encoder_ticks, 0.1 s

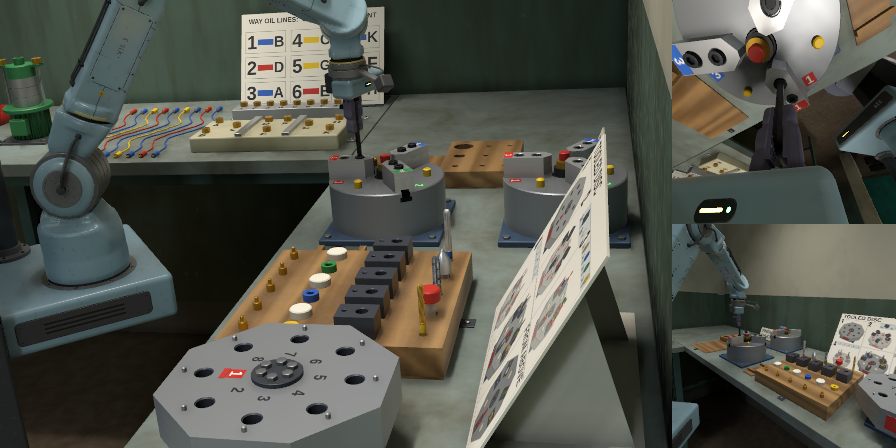R joints 25 25 16 97 -27 68 -144, 546 -118 189, 1 0 -100, -88 -47 -1, 7. Torso joints 457. Base. Camera -163 -1643 622, 37 86 -35, 90 -42 -9
2333,2335,2226,3153,1746,2827,412,7,457,0,0,2048

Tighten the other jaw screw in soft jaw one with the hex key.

2334,2337,2228,3152,1747,2830,407,0,457,0,0,2048
